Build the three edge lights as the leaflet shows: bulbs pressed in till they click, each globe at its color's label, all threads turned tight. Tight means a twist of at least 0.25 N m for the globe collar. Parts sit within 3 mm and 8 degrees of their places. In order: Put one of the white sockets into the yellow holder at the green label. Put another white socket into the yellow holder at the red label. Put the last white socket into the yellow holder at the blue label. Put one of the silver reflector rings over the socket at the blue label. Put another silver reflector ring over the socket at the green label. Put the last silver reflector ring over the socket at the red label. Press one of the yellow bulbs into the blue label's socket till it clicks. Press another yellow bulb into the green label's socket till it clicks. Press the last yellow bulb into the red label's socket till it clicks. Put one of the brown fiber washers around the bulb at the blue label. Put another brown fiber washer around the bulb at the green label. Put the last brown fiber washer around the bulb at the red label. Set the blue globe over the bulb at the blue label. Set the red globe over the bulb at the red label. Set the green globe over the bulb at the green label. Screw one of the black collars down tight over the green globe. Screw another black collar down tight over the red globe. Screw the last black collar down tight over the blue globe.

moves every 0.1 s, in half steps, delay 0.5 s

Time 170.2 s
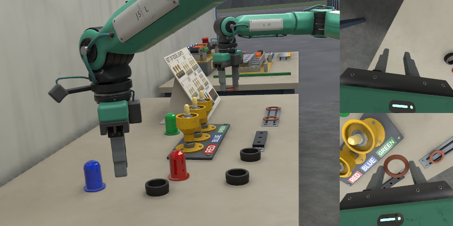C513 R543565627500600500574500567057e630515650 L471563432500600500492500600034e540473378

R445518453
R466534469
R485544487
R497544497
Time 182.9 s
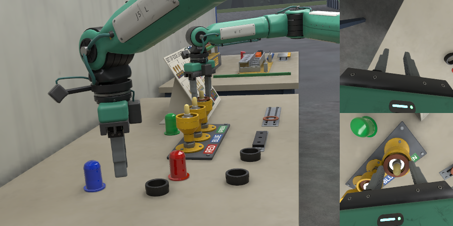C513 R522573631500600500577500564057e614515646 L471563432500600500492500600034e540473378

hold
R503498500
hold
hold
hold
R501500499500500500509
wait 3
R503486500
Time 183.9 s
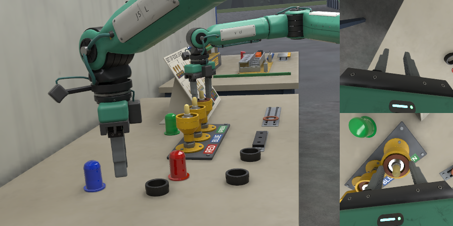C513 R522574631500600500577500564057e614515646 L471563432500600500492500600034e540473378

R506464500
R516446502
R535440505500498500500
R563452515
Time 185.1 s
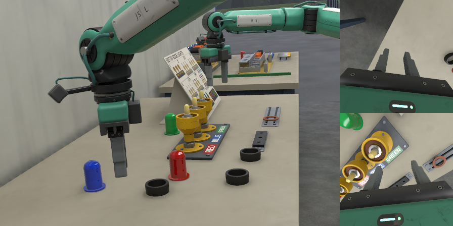C513 R540562635499600500576500566066e632513650 L471563432500600500492500600034e540473378

R590562520
R569582515499498499500
R548598510500496497500
R527594505
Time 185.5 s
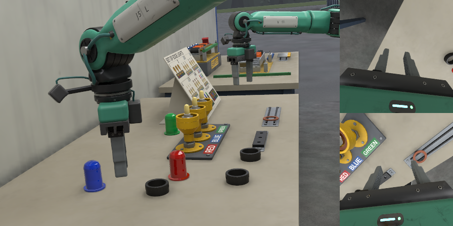C513 R564565641499600500574500567066e656518650 L471563432500600500492500600034e540473378

R514578500500498500500
R506548500
R501520499
hold
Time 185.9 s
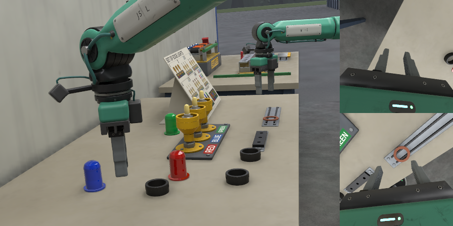C513 R584580645500600500572500569066e677523646 L471563432500600500492500600034e540473378

R501498499
hold
R501506499
R500520497
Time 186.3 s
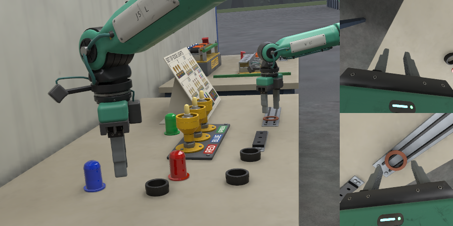C513 R586595646500600500571500570066e678523645 L471563432500600500492500600034e540473378

R500528497
R500524497
R501514499
R501506499
R501500499
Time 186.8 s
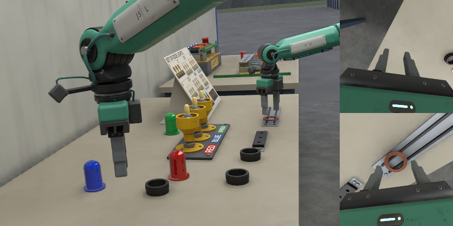C513 R586596646500600500571500570066e677523646 L471563432500600500492500600034e540473378

hold
hold
R501498499500500500489
hold
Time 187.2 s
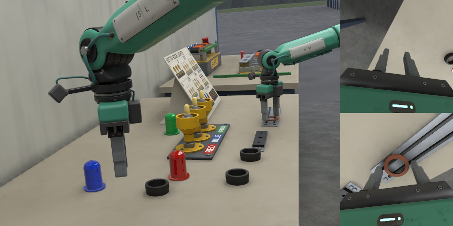C513 R586601646500600500571500570066e676523646 L471563432500600500492500600034e540473378

hold
hold
R500486497501498501500
R496464493501496501500
R482442481500494500500
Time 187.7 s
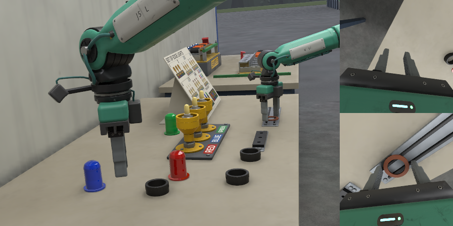C513 R586601646500600500571500570058e676523646 L471563432500600500492500600034e540473378

R460430463500492500500
R441428449500490500500
R430436437500490500500
R426444433500488500500e407482518 Le497502503
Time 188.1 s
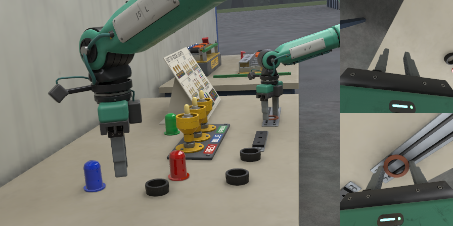C513 R586599646500600500571500571057e677523646 L471563432500600500492500600034e540473378

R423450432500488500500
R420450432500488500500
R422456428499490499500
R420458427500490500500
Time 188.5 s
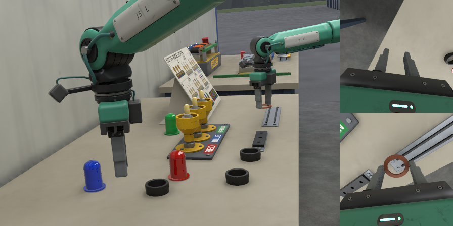C513 R575584636500600500565500576057e666522649 L471563432500600500492500600034e540473378

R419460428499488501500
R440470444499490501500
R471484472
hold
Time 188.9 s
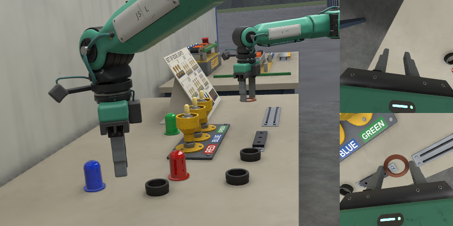C513 R560575624500600500560500580055e651518651 L471563432500600500492500600034e540473378

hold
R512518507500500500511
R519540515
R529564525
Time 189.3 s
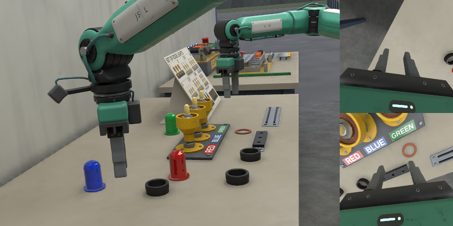C513 R545568611500600500554500584055e631514650 L471564432500600500492500600034e540473378

R536578532
R540586534
R537586531
R526574519
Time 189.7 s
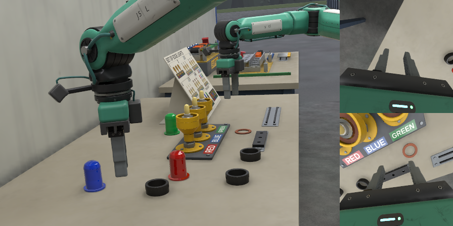C513 R546571612500600500554500584065e631514650 L471563432500600500492500600034e540473378

R514556509
R504528502
R503508500
hold
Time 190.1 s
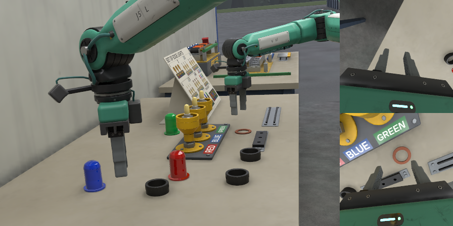C513 R553588619500600500554500584066e638520651 L471563432500600500492500600034e540473378

hold
R500514500
R499528499e487500501
R501530499
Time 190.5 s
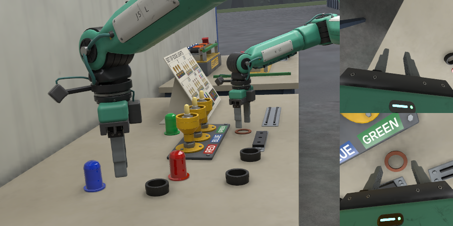C513 R556598621500600500554500584066e641523651 L471563432500600500492500600034e540473378

R501520499
hold
R501502499
hold
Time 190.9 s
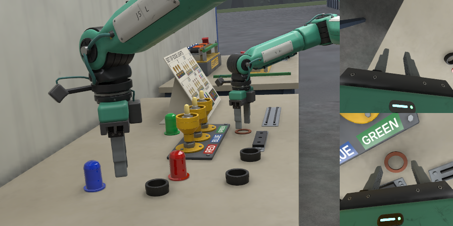C513 R556600621500600500554500584066e641523651 L471563432500600500492500600034e540473378

hold
R501498499501500501489
hold
hold
